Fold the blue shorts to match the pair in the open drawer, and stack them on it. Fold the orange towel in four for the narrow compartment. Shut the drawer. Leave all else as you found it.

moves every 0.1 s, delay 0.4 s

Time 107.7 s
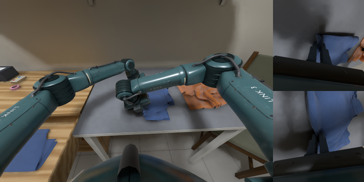C541 R511605333540587529590457505007e562536317 L513604366543590503590456505010e437550310 E497541

hold
R501499500 L501498501
R502496500 L502495501
R503492499 L503491500
R503488499e501487499 L503488500
R502485499e500479498 L503485500
R502484499e501482498 L503484500
R503484498e503488498 L503484499
R503483498e503489498 L502483499
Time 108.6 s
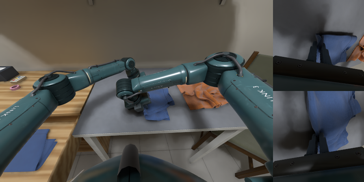C541 R512603333540587529590457505007e563535317 L513602366543590502590456505010e437549310 E497541

R501483498e501484497 L500483498
R500483498e499477495 L500483499
R500484497 L500484498500499500500
R501484496500499501500 L500484497500499501500
R501483496 L499483497500499501500
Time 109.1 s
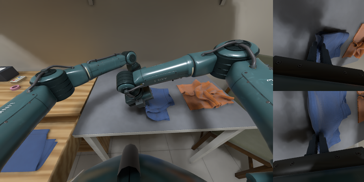C541 R513595333540587529590457505007e564527316 L515594365543590502590457504010e437545311 E497541

R501483496500499501500 L500483497500498501500
R501484496499498501500 L499483497500498502500
R501484496499498502500e506484494 L499484497500498502500
R501485495500498502500e504482493 L499485496
R501486495e504484493 L499487496500499502500
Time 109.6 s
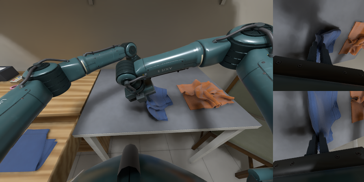C541 R514585331539587530590458505007e565518314 L515584364543590503590457506010e436540311 E497541

R501490496500499501500e503490495 L499491497500499502500
R501494498 L500494499
R500497499 L500497500499499500500
hold
hold
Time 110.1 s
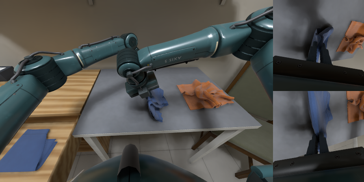C541 R514577329536588531591460509007e568511311 L514576362540592504591460508010e436535311 E497541

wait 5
R500498499499499500500 L499498500
R500495499499498501500 L498495499501499501500
R499490498500498501500 L497490498500497501500
R499486496500497502500 L495486497500496502500e496486498
R499481495500495502500 L493480496500495502500
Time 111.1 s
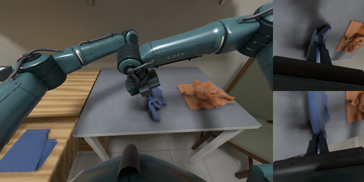C541 R515575329535589531592461509007e569509310 L514574361539592504592461510010e436534310 E497541

R500477495499494503500 L492477495499494503500
R499474494499493503500 L491474495499493503500
R499473494499492503500 L491473494499492503500
R499475494499492503500 L490474493499491503500
R500479494499491503500 L489478493499491503500
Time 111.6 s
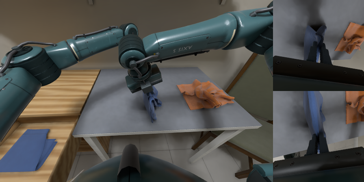C541 R514570328531590532592463513007e572507308 L512569360536593506592463513010e434529310 E497541

R500485495499490502500 L488485493499490503500
R500491495499490501500 L488491493499489502500
R500494496499490501500 L488495493499489502500
R500495496499489501500 L488495493499489502500e489491495
R501496496499489501500 L488496493499489501500e489491495
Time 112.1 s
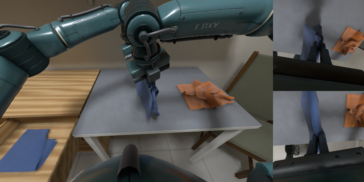C541 R514556325520592535591470529007e578502304 L507555356530595510591469529010e431520308 E497541

R500497497499489501500 L488496493499489501500
R500497498498489501500 L488497493499488501500
R501497497498488501500 L488497492499488501500
R501497497499488501500 L488497492499488501500
R500497498499488501500 L488497492499488502500
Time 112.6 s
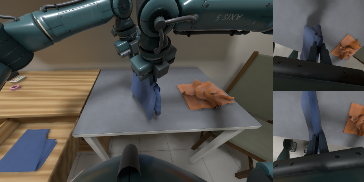C541 R514552323510592537584472547007e584503302 L501551352524596514584472547010e426516305 E497541

R500497499499488501500 L488497492499488502500
R501497500499488501500 L488498491499487501500
R501498500499487500500 L488498491499487500500
R500498500499487500500e508503497 L488498491499487501500
R500498500499487500500 L489498491498486501500
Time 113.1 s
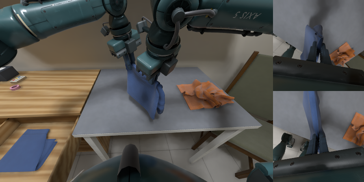C541 R514550322501593536574475563007e589505301 L495550348519597517574474563010e420513303 E497541

R501498501499487500500 L489498490498486501500e492492493
R500499502499486500500 L489498490499486501500
R500499502499486500500 L489499490499486500500
R500499503499486500500 L490499490499486500500
R500498503499486499500 L490499489499486501500
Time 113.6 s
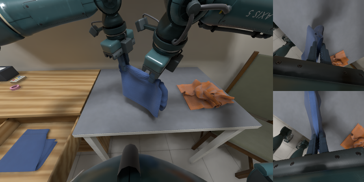C541 R514549322490594534555477580007e594508300 L489548342513597519555477580010e416511300 E497541

R500499504499486499500 L491499489499485501500
R499499504499486500500 L491499489499485500500
R499500505499486500500 L491500490499485500500
R499500505499486499500 L492500490500486500500
R499500505500487499500 L493500491500487500500e497492494
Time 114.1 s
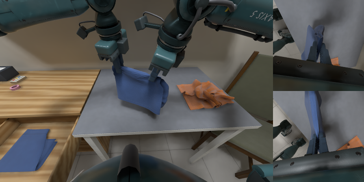C541 R513548323481594528532479592006e597512300 L484547337507598520533479592010e412507297 E497541

R498500504500489499500 L494500492499488501500
R499500504500491499500 L495500493499490501500
R500500504500493499500 L496500494500492500500
R500500503499495500500 L497500496500494500500
R500500502499497500500 L498500497
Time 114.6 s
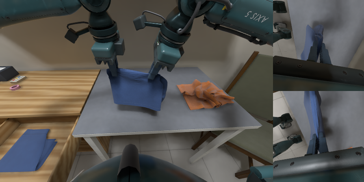C541 R512548325474594522507480598006e598516301 L481547331502598521508479597009e409505294 E497541

R501501501500499499500
L499500500500499500500
hold
L499501500
hold
